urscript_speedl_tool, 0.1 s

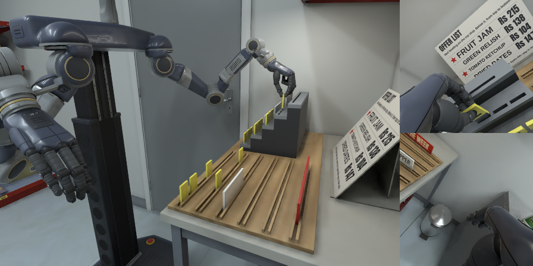R -258 203 383, 0 100 0, 88 0 -47, 96, tips 15 -12 123, 21 106 124, 4 106 125, -13 107 122, -28 104 102. L 344 135 963, 7 100 -4, -88 8 47, 2, tips 15 -39 124, 24 -56 125, 6 -55 125, -10 -43 56, -22 -42 50. Base. Camera 378, -1 29 96, 100 3 0

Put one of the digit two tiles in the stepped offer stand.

speedl(in_tool([0.000, 0.000, 0.000, 0.00, 0.00, 0.00]), a=5) # right
rq_move(0) # right
set_thumb([0.000, 0.000, 0.000]) # right
set_index([0.000, 0.000, 0.000]) # right
set_middle([0.000, 0.000, 0.000]) # right
set_ring([0.000, 0.000, 0.000]) # right
set_little([0.000, 0.000, 0.000]) # right
speedl(in_tool([0.000, -0.001, 0.003, 0.00, 0.00, 0.00]), a=5) # left
rq_move(255) # left
set_thumb([0.000, 0.000, 0.000]) # left
set_index([0.000, 0.000, 0.000]) # left
set_middle([0.000, 0.000, 0.000]) # left
set_ring([0.000, 0.000, 0.000]) # left
set_little([0.000, 0.000, 0.000]) # left
set_base([0.000, 0.000, 0.00])
